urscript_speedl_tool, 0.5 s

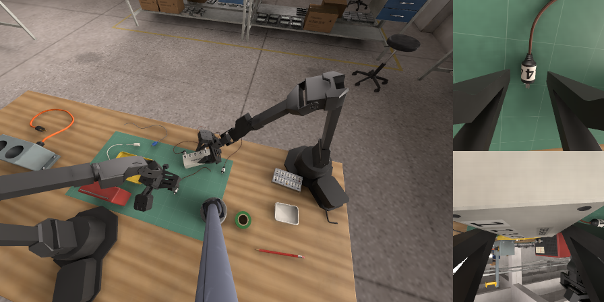R -130 613 320, -80 57 -20, 25 1 -97, 56. L -221 607 176, 17 99 -3, 97 -17 -20, 32. Camera 649, 0 87 49, 100 0 0

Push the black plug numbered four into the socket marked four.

speedl(in_tool([0.000, 0.000, 0.000, 0.00, 0.00, 0.00]), a=5) # right
rq_move(80) # right
speedl(in_tool([0.001, 0.000, 0.018, -0.01, 0.00, 0.01]), a=5) # left
rq_move(159) # left
